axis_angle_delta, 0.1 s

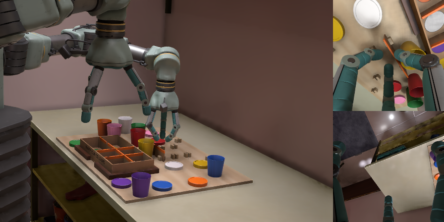R 449 57 311, 0 0 -100, 0 100 0, 142, tips 0 -82 147, 71 41 147, -71 41 147. L 327 611 87, 0 0 -100, -59 -81 0, 22, tips 0 20 146, 16 -10 147, -17 -9 147. Base. Camera 1019 -914 598, -40 88 -25, 90 42 6

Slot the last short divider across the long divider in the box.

right position: 0.0 0.0 0.0; rotation: 0.69 -0.69 -0.23 0.1
left position: 0.0 0.1 -2.5; rotation: 0.74 -0.26 -0.62 0.8; gripper: 2.3; thumb: 0.0 0.0 0.0; index: 0.0 0.0 0.0; middle: 0.0 0.0 0.0
base: 0.0 0.0 0.0
